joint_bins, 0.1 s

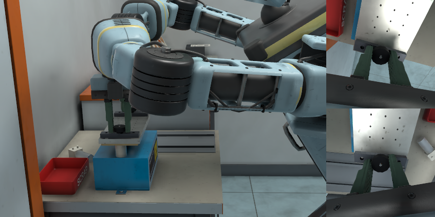R joints 141 19 -100 94 -72 86 -36, 500 -47 957, 1 0 -100, 94 33 1, 29. L joints 131 32 -87 101 99 -96 -15, 500 121 955, 0 -1 -100, -100 -7 0, 28. Torso joints 342. Base. Camera 291 1144 1290, 10 -96 -27, -100 -9 -4

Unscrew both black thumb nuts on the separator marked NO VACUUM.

124 129 133 130 124 131 84 0 129 128 127 128 128 128 175 0 128 128 128 128
